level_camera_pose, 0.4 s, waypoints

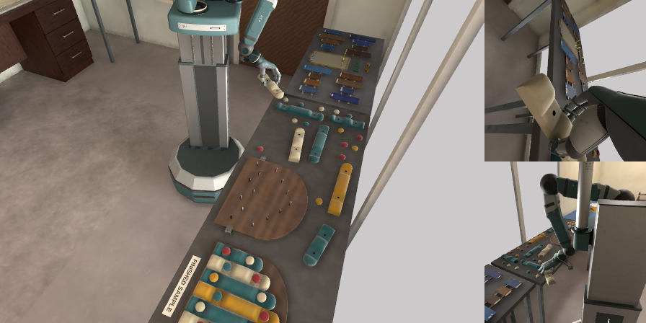R 170 919 1385, 20 91 -37, 90 -2 44, 40, tips 14 19 124, 21 74 125, 4 75 125. Base. Camera 997, 2 74 67, 100 -2 0
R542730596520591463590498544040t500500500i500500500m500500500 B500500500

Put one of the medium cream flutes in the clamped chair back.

R542730596520591464590498544026t501518497i500487497m500495499 B593495442
